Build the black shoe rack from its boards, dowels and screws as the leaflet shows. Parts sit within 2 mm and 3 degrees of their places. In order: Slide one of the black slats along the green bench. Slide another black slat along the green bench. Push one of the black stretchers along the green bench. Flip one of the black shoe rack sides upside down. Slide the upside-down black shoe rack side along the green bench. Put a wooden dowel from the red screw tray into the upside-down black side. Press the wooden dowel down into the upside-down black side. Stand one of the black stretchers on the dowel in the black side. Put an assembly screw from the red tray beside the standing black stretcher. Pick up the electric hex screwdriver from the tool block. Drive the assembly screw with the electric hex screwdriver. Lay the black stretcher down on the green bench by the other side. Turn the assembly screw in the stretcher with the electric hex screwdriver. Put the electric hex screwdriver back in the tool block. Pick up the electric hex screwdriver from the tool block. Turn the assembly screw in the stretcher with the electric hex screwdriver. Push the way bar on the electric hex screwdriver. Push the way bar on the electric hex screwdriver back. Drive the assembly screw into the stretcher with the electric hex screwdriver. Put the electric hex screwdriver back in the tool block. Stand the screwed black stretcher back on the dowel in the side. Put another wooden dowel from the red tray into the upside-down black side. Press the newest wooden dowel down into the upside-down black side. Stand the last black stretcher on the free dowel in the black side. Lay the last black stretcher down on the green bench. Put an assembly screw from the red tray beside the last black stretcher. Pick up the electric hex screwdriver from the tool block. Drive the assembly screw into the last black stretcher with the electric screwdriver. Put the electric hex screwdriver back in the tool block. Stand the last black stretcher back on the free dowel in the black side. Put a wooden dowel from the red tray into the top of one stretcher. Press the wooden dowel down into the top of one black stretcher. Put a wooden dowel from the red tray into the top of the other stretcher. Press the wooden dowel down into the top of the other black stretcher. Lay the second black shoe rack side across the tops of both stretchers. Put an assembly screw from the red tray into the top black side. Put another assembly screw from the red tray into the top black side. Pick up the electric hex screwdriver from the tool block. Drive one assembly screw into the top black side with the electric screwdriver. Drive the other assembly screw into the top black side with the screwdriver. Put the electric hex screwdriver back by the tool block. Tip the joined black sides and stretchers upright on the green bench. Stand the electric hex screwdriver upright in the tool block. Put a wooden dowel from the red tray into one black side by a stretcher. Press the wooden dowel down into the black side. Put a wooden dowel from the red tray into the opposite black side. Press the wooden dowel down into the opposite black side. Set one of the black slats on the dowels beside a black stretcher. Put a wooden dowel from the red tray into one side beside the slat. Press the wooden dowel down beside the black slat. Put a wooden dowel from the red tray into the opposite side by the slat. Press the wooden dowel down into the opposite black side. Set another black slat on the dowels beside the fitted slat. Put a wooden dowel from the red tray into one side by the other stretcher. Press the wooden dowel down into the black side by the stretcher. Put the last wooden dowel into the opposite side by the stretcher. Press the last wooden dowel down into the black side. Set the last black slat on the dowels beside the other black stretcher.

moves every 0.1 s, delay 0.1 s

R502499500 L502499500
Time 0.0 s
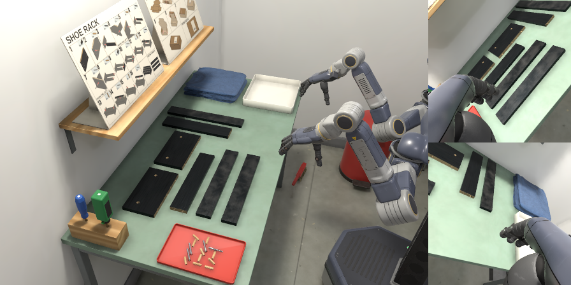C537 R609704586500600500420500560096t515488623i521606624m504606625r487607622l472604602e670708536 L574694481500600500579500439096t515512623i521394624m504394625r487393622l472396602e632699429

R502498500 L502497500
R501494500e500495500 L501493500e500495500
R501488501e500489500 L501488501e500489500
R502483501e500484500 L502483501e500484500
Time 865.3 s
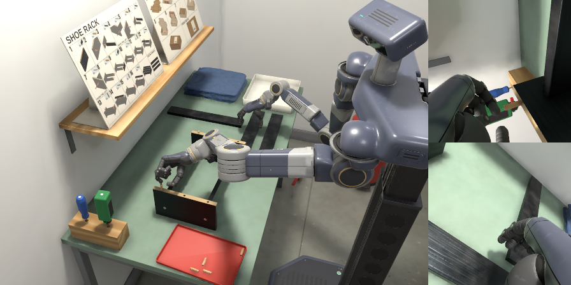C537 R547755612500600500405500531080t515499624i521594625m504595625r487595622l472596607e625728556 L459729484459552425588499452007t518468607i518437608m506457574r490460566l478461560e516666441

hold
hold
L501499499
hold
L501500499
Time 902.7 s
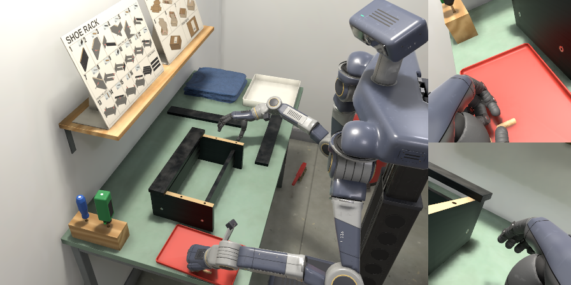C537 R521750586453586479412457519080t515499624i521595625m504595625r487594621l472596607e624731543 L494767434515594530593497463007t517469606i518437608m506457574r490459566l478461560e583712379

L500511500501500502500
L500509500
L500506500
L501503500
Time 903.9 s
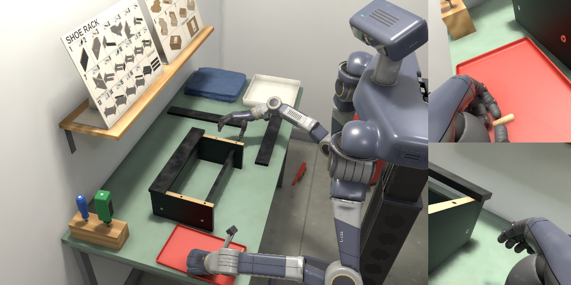C537 R521750586453586479412457519080t515499624i521595625m504595625r487594621l472596607e624731543 L494772434513594532593500463001t518465606i518441608m506457574r490459566l478461560e584714382

Li500505500
Lt500498500i500504500
Lt500501500i500501500
Lt500498498i500502498m500500498r500500498l501500498
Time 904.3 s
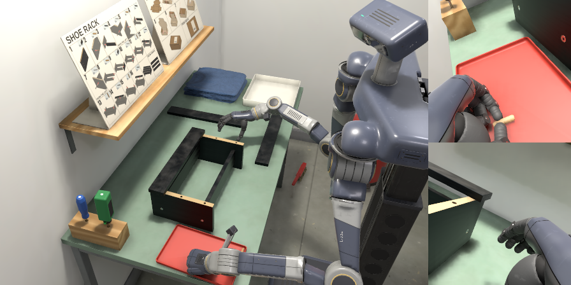C537 R521750586453586479412457519080t515499624i521595625m504595625r487594621l472596607e624731543 L494772434513594532593500463000t518464606i519445608m506457574r490459566l478461560e584714382

Lm501500497r500500497
L501500500t500496499i500504499l501500497
Lm500500497r500500497
Lt501496499i501504499m500500497r500500497l500500498
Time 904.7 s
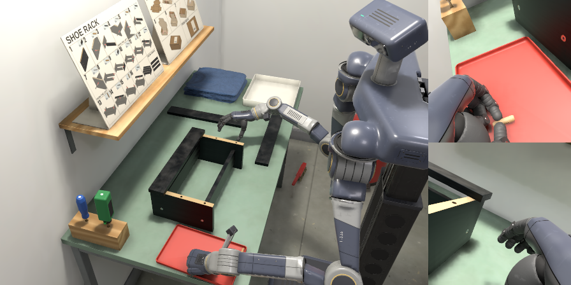C537 R521750586453586479412457519080t515499624i521595625m504595625r487594621l472596607e624732543 L494773434513594532593500463000t518464605i519446607m507457572r490459563l479461557e584714382

Lt501495498i501505498m500500497l500500498
Li501505497m500500497r500500497l500499498
L501499500m500500497l501499498
L501498500m500500497r500499497l500499498
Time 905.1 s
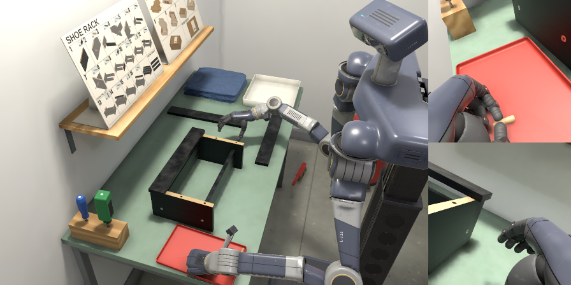C537 R521750586453586479412457519080t515499624i521595625m504595625r487594621l472596607e624731543 L494772434513594532593500463000t518463606i519446608m507457568r490460560l479460555e584714381

L501495500i501504498m500500497l500499498
L501490500t500497499i500503499m500499498
L501487500t500498499i500502499m500499500r500499500
L500488500m500500502r500499501l500500501
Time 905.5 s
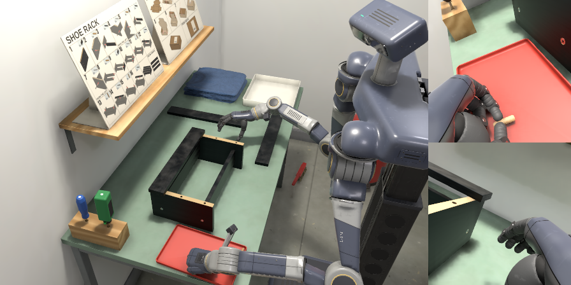C537 R521750586453586479412457519080t515499624i521595625m504595625r487594621l472596607e624732543 L494770434513594531593499463000t518463606i519446608m507456564r490459558l479459552e584714381

L501490500m500500503r500500502l500501502
L501494500
hold
hold
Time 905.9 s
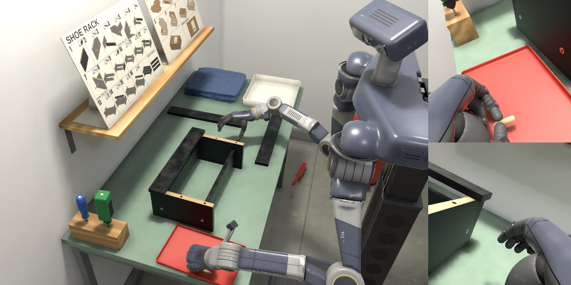C537 R521750586453586479412457519080t515499624i521595625m504595625r487594621l472596607e624732543 L494766434513594531593499463000t518463606i519446608m507456567r490458559l478460554e584713380

hold
L501492500t500496499i501504498
L501484501t500496498m500500499r499499499l500499499
L502477504500501502500i501505497m500500498r499499498l500499498
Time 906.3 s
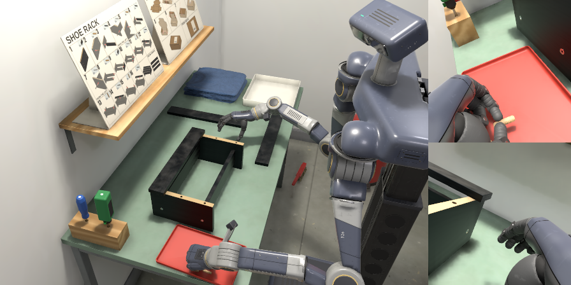C537 R521750586453586479412457519080t515499624i521595625m504595625r487594621l472596607e624732543 L494765434513594532593499463000t518463606i519446608m507456567r490459559l478460554e584712380

L502471508499502503500
L502463513499503504500m500499498e493490491
L503457518498504504500r500500499
L503452519498504505500
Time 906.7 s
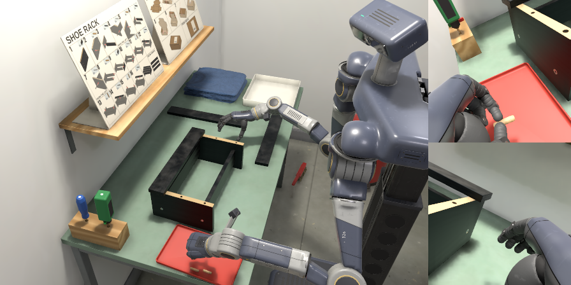C537 R521750586453586479412457519080t515499624i521595625m504595625r487594621l472596607e624732543 L494753437510595530592503461000t518463606i519446608m507456565r490458558l478459552e583710377

L503450521498505506500
L504452523498506507500t500494498i501506497m500500499r500499499l501499499e480486493
L505455527497507509500t500493497i501507496e477485494
L505467532496509511500t500496498i501505497
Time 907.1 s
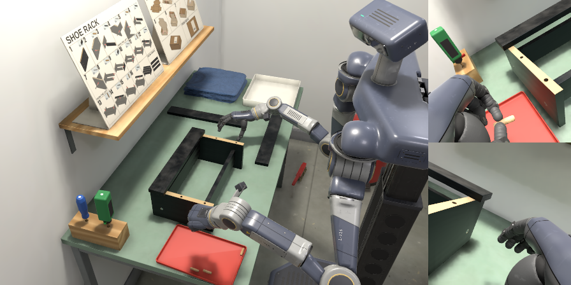C537 R521750586453586479412457519080t515499624i521595625m504595625r487594621l472596607e624731543 L495732446503596526588509454000t518463606i519446608m507455564r490458557l478459552e575704373

L505480536496510513500
L505491538496511514500
L506497537495511514500
L506500536495511514500
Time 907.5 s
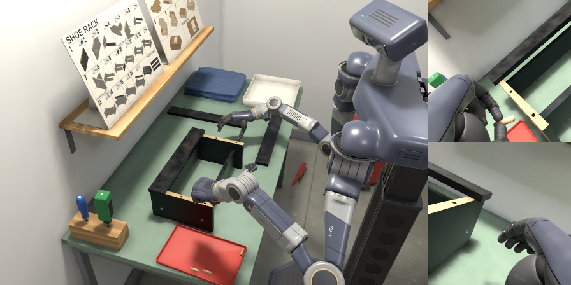C537 R521750586453586479412457519080t515499624i521595625m504595625r487594621l472596607e624731543 L496722461489597520577522440000t517463606i519446608m507455563r490457556l479458551e566702375

L506500536496511514500e484505513
L506500537496512514500
L506500536495511514500
L505500536495511514500
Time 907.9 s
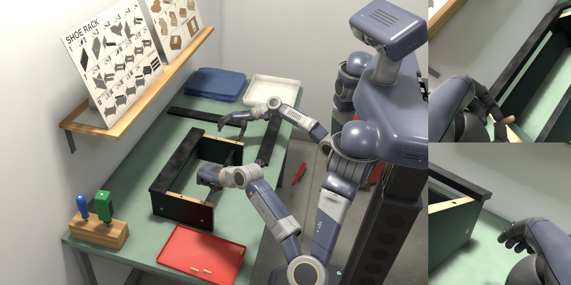C537 R521750586453586479412457519080t515499624i521595625m504595625r487594621l472596607e624732543 L497721477471594517560531426000t517463606i519446608m507455563r490457556l479458551e559705381

L505500536495511514500
L506501535495511514500t500495498
L506501535496511514500t500494497i501506496
L505500535496511515500t500495498i501505497
